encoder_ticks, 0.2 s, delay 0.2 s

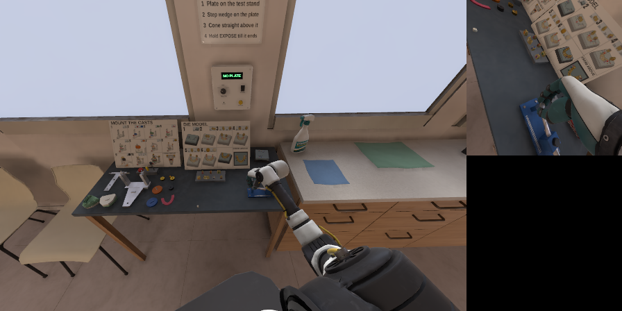R joints 9 27 96 35 -68 -12, 488 -358 66, 0 0 -100, 97 24 0, 9, tips 14 35 125, 24 58 126, 7 59 126, -10 40 60, -21 40 54. Torso joints 458. Base. Head -26 41. Camera 67 -42 728, 68 -32 -66, -43 -90 0
2149,2359,3137,2447,1276,1914,9,14,35,125,24,58,126,7,59,126,-10,40,60,-21,40,54,458,0,0,2048,1758,2512

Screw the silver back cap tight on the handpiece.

2167,2175,3112,1929,1208,2461,0,16,43,123,23,55,125,6,54,124,-10,41,58,-21,41,53,458,0,0,2048,1758,2511
